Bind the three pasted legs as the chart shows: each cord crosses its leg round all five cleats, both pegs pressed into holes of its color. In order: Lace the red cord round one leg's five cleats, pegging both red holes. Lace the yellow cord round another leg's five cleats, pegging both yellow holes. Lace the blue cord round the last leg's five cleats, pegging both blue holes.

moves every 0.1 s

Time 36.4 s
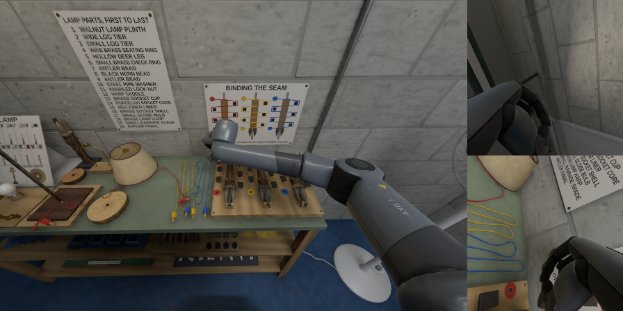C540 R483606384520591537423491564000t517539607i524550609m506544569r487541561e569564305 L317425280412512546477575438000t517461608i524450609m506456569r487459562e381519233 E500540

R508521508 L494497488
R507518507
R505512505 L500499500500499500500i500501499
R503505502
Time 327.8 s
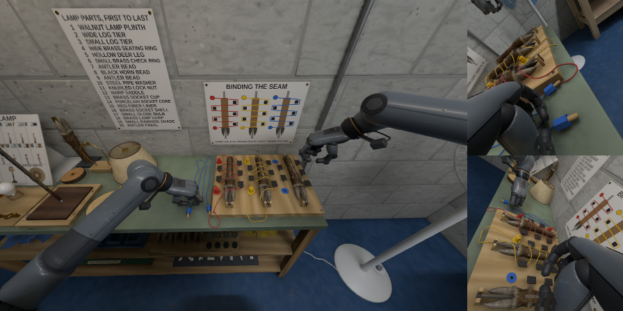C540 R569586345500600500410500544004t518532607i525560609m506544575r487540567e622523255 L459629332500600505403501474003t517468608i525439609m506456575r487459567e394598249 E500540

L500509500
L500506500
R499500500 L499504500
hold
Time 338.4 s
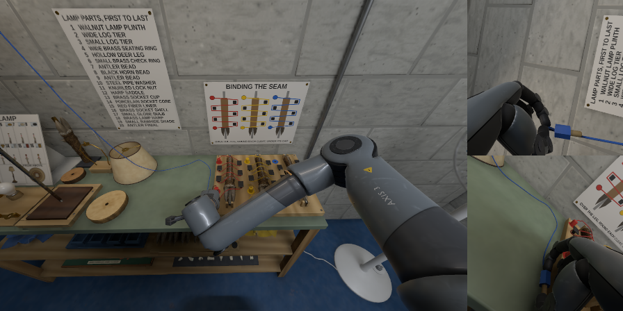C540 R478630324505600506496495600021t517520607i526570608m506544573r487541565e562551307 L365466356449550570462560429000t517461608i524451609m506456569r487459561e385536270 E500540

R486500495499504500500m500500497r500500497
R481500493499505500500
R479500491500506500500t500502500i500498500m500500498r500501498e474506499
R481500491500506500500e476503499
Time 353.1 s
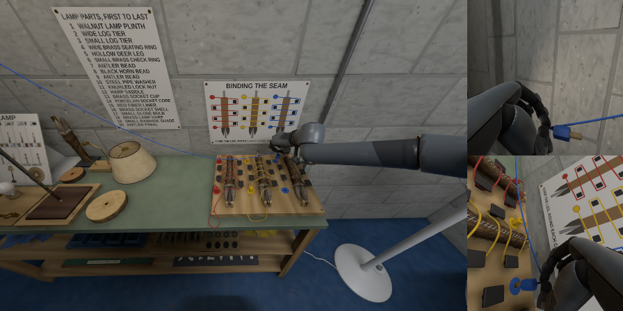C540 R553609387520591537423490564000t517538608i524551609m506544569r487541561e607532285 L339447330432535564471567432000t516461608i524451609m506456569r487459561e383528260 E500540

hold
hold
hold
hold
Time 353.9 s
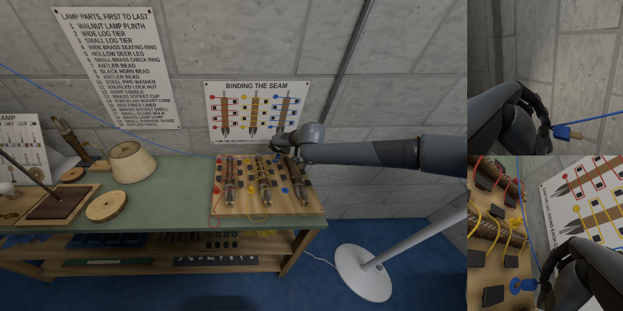C540 R553609387520591537424490564000t517538608i524551609m506544569r487541561e607532285 L339447330432535564471567432000t516461608i524451609m506456569r487459561e383528260 E500540

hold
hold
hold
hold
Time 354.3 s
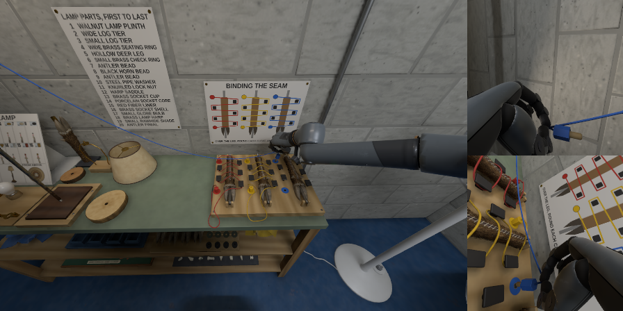C540 R553609387520591538424490564000t517538608i524551609m506544569r487541561e607532285 L339447330432535564471567432000t516461608i524451609m506456569r487459561e383528260 E500540

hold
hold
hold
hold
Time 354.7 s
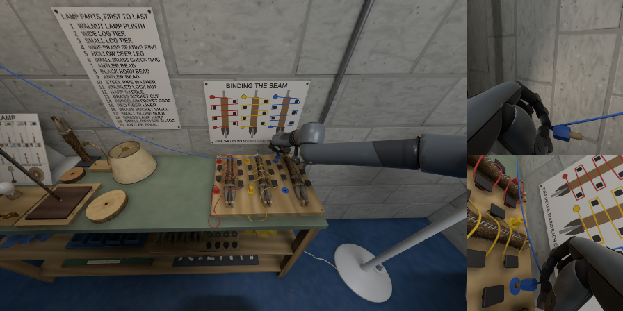C540 R553609387520591537423490564000t517538608i524551609m506544569r487541561e607532285 L339447330432535564471567432000t516461608i524451609m506456569r487459561e383528260 E500540

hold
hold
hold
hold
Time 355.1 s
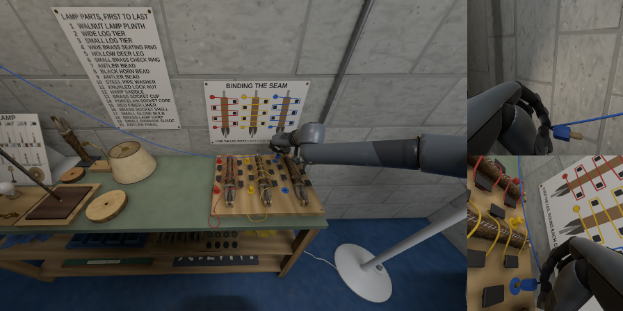C540 R553609387520591537423490564000t517538608i524551609m506544569r487541561e607532285 L339447330432535564471567432000t516461608i524451609m506456569r487459561e383528260 E500540

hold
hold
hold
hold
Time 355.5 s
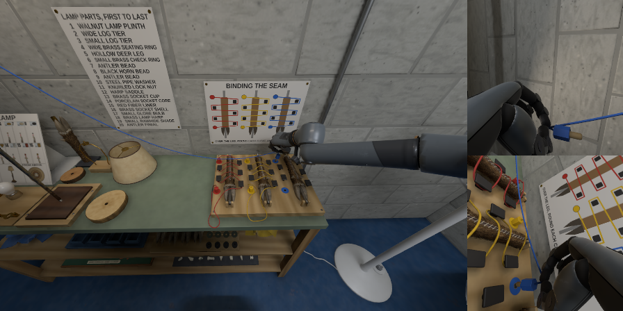C540 R553609387520591537423490564000t517538608i524551609m506544569r487541561e607532285 L339447330432535564471567432000t516461608i524451609m506456569r487459561e383528260 E500540

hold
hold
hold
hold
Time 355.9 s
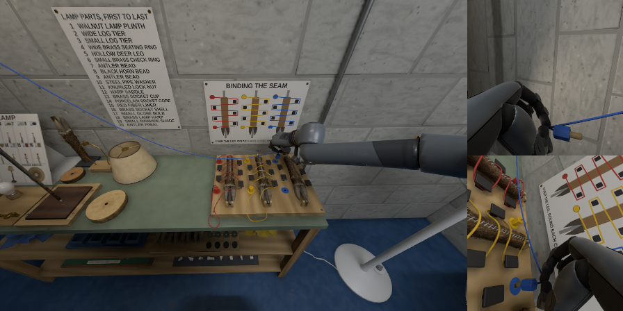C540 R553609387520591537423490564000t517538608i524551609m506544569r487541561e607532285 L339447330432535564471567432000t516461608i524451609m506456569r487459561e383528260 E500540

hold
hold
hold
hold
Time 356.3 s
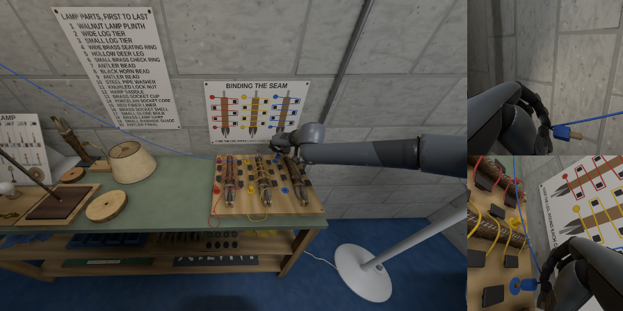C540 R553609387520591537424490564000t517538608i524551609m506544569r487541561e607532285 L339447330432535564471567432000t516461608i524451609m506456569r487459561e383528260 E500540

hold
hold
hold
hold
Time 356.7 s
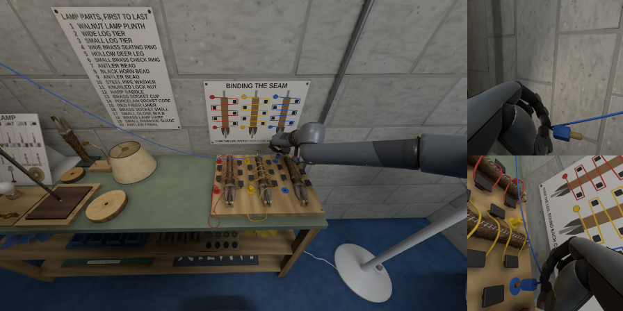C540 R553609387520591537424490564000t517538608i524551609m506544569r487541561e607532285 L339447330432535564471567432000t516461608i524451609m506456569r487459561e383528260 E500540

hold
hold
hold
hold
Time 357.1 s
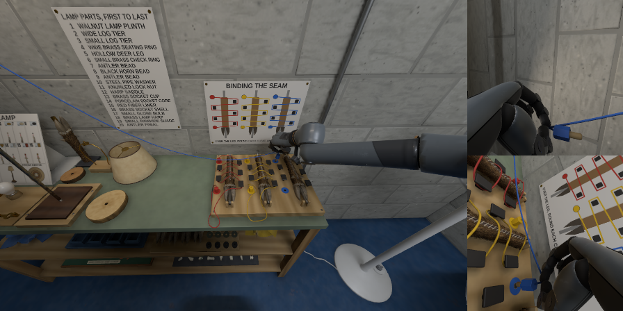C540 R553609387520591537424490564000t517538608i524551609m506544569r487541561e607532285 L339447330432535564471567432000t516461608i524451609m506456569r487459561e383528260 E500540

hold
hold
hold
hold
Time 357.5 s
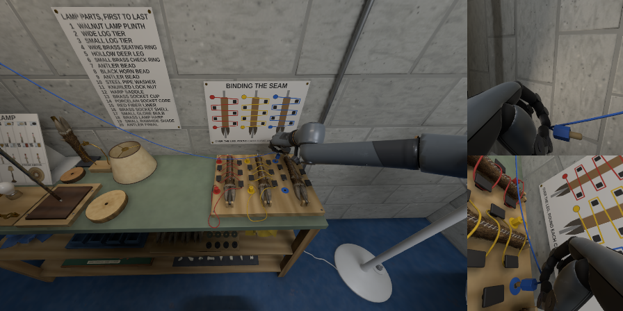C540 R553609387520591537424490564000t517538608i524551609m506544569r487541561e607532285 L339447330432535564471567432000t516461608i524451609m506456569r487459561e383528260 E500540

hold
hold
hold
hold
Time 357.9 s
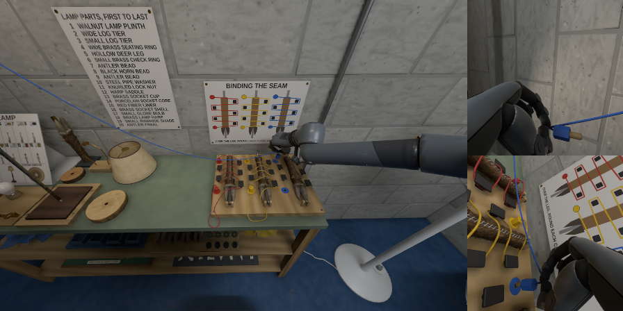C540 R553609387520591537424490564000t517538608i524551609m506544569r487541561e607532285 L339447330432535564471567432000t516461608i524451609m506456569r487459561e383528260 E500540

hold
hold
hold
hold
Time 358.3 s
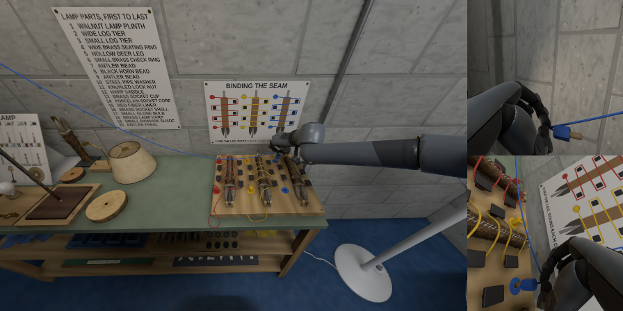C540 R553609387520591537424490564000t517538608i524551609m506544569r487541561e607532285 L339447330432535564471567432000t516461608i524451609m506456569r487459561e383528260 E500540

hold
R501502501
R501503503
R501505505
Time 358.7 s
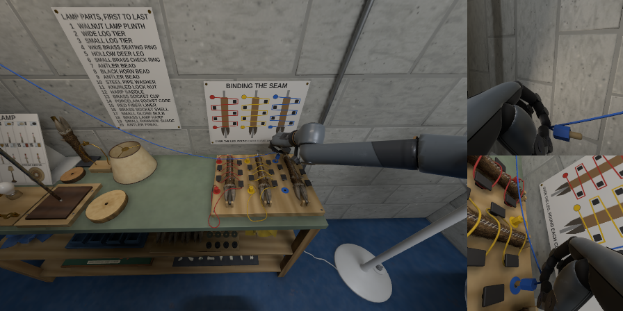C540 R553610387520591538424490564000t517538608i524551609m506544569r487541561e607533285 L339447330432535564471567432000t516461608i524451609m506456569r487459561e383528260 E500540

R501506505
R501505504
R501503502
R501502502
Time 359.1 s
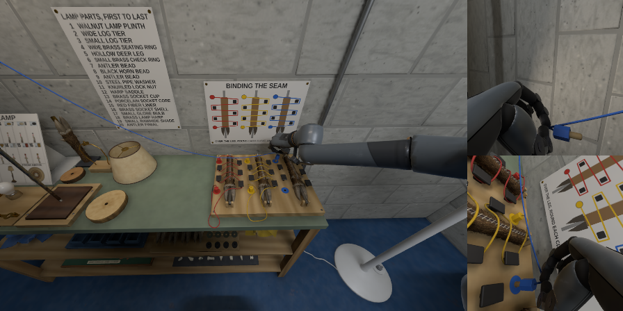C540 R553612389520591537423490564000t517538608i524551609m506544569r487541561e606534286 L339447330432535564471567432000t516461608i524451609m506456569r487459561e383527260 E500540

R500501502
R500502502
R500502502
R500502502
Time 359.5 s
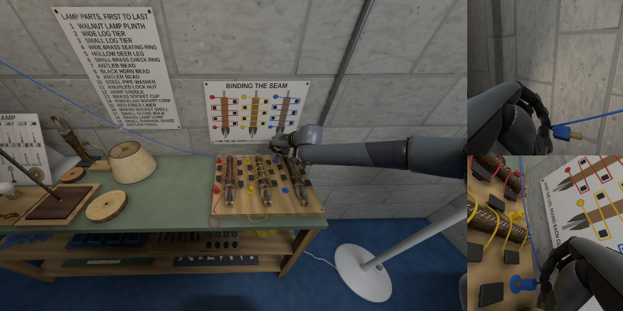C540 R553613390520591537424490564000t517538608i524551609m506544569r487541561e606535287 L339447330432535564471567432000t516461608i524451609m506456569r487459561e383527260 E500540

R500502501
R500502501
R500502501
R500502501
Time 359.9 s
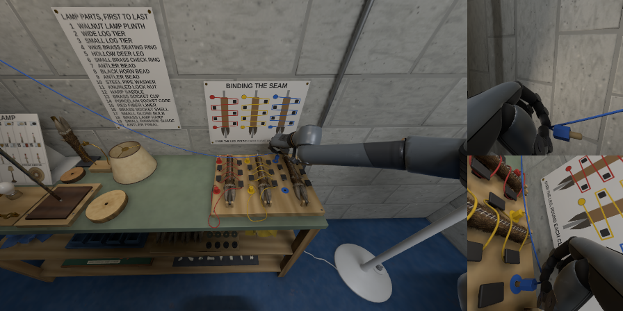C540 R553614390520591537424490564000t517538608i524551609m506544569r487541561e605535288 L339447330432535564471567432000t516461608i524451609m506456569r487459561e383528260 E500540

R500502500
R499502499
R497501498
R497500498
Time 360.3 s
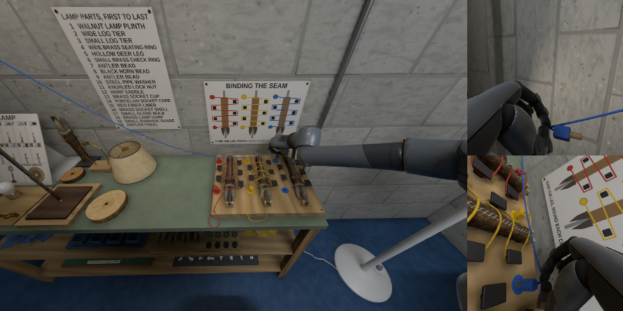C540 R553614390520591537424490564000t517538608i524551609m506544569r487541561e605536288 L339447330432535564471567432000t516461608i524451609m506456569r487459561e383528260 E500540

R497500499
hold
hold
hold
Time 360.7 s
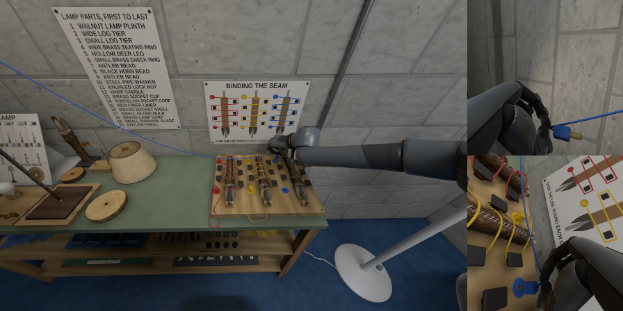C540 R552615390520591537423490564000t517538608i524551609m506544569r487541561e605537288 L339447330432535564471567432000t516461608i524451609m506456569r487459561e383528260 E500540

hold
hold
hold
hold
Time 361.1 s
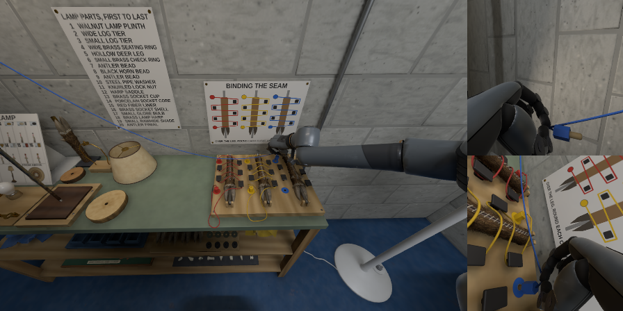C540 R552615390520591537423490564000t517538608i524551609m506544569r487541561e605536288 L339447330432535564471567432000t516461608i524451609m506456569r487459561e383528260 E500540

hold
hold
hold
hold
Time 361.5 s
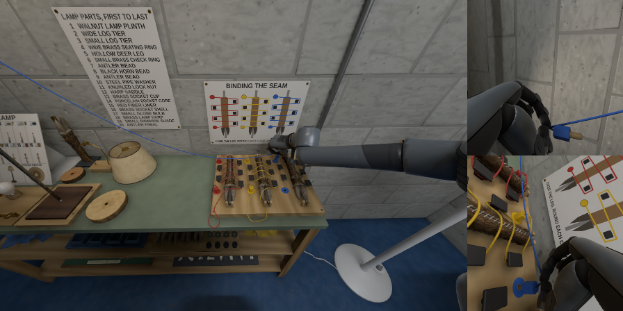C540 R552615390520591537424490564000t517538608i524551609m506544569r487541561e605536288 L339447330432535564471567432000t516461608i524451609m506456569r487459561e383528260 E500540

hold
hold
hold
hold
hold
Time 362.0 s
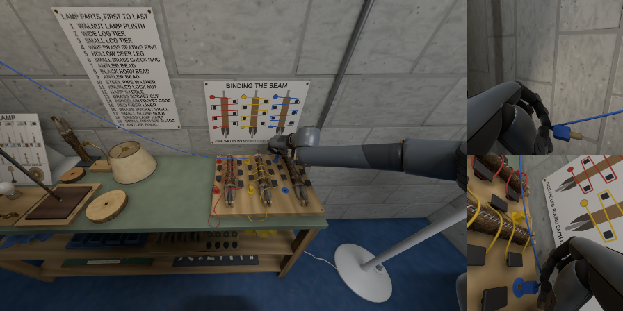C540 R552614390520591537424490564000t517538608i524551609m506544569r487541561e605536288 L339447330432535564471567432000t516461608i524451609m506456569r487459561e383528260 E500540

hold
hold
R499500499
R499501498
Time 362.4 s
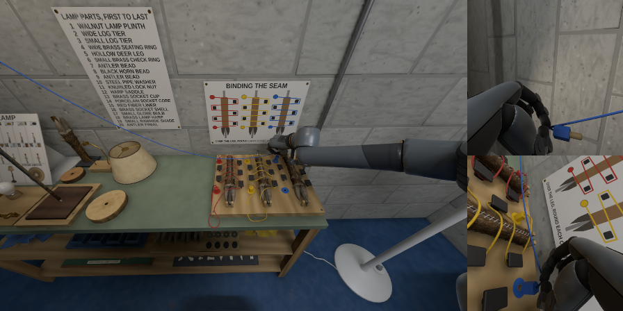C540 R552615390520591538423490564000t517538608i524551609m506544569r487541561e605537288 L339447330432535564471567432000t516461608i524451609m506456569r487459561e383528260 E500540

R499504498
R499506499
R500506500
R501506500
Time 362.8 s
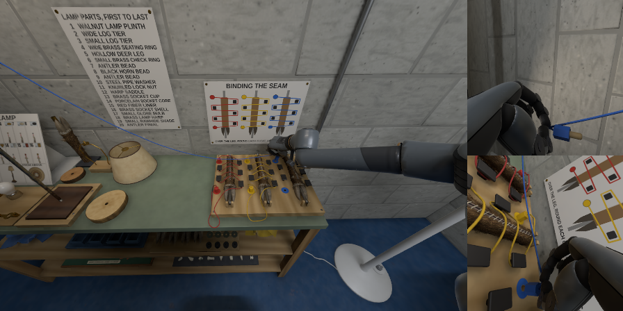C540 R551616390520591538424490564000t517538607i524551609m506544569r487541561e606538288 L339447330432535564471567432000t516461608i524451609m506456569r487459561e383528260 E500540

R501509501
R502511501
R504513501
R504514501
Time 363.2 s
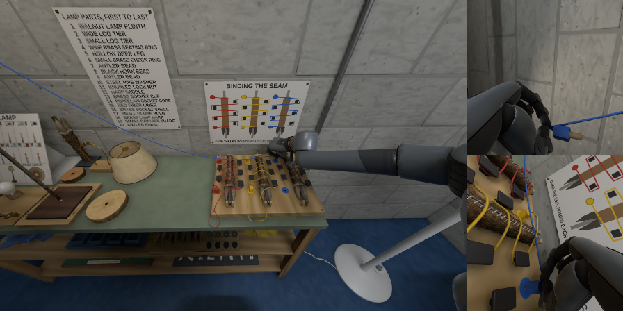C539 R552618390519590538423490563000t516540606i524551609m506544569r487541561e606540289 L339447330432535564471567432000t516461608i524451609m506456569r487459561e383528260 E500540

R504512501
R504513500
hold
hold
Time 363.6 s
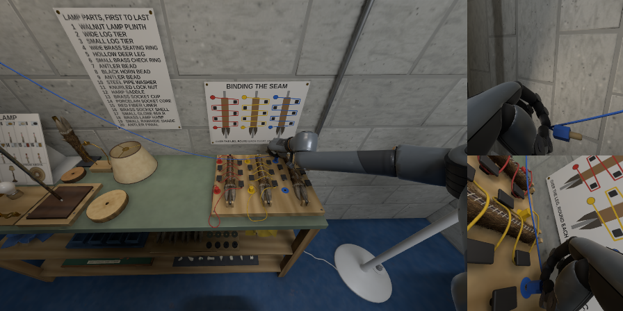C539 R552619391519590538423490563000t515540605i524551609m506544569r487541561e605541289 L339447330432535564471567432000t516461608i524451609m506456569r487459561e383528260 E500540

hold
hold
hold
hold
